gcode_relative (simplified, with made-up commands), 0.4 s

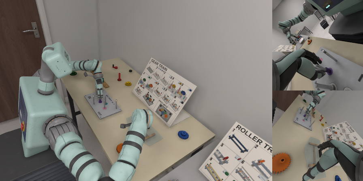R 435 -299 127, 0 0 -100, 57 82 0, 81, tips 13 -10 103, 18 89 104, 3 90 105. L 423 115 69, 1 -7 -100, 20 98 -7, 21, tips 13 -23 104, 21 -56 105, 5 -57 105. Base. Camera 58 -768 807, 49 65 -59, 82 -56 7

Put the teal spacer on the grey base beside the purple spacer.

T2 G91 G1 X23.1 Y38.7 Z41.9 A0.6 B0.4 C7.3 S27.9
T2 M100 (thumb) 0.0 1.9 0.5
T2 M100 (index) -0.5 -2.0 0.5
T2 M100 (middle) 0.0 -1.5 0.0
